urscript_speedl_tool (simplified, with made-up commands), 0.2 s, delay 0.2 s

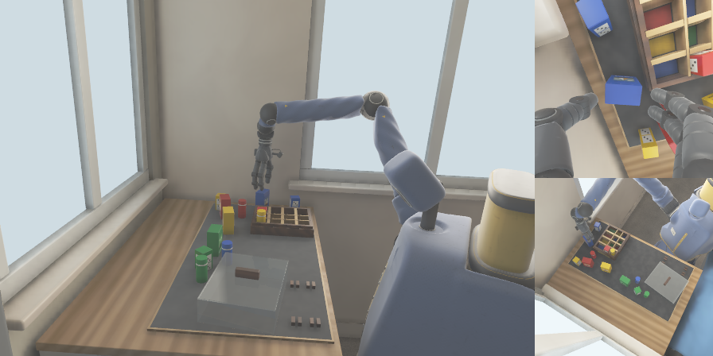R 5 527 1620, 0 100 0, -38 0 -92, 81, tips 0 -53 177, 15 51 178, -15 51 178. Base. Camera 672, 1 30 95, 100 -4 0

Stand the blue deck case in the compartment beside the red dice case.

speedl(in_tool([-0.006, -0.009, 0.059, 0.00, 0.00, 0.02]), a=5)
rq_move(118)
set_thumb([0.000, 0.000, 0.000])
set_index([0.000, 0.000, 0.000])
set_middle([0.000, 0.000, 0.000])
set_base([0.000, 0.000, 0.00])
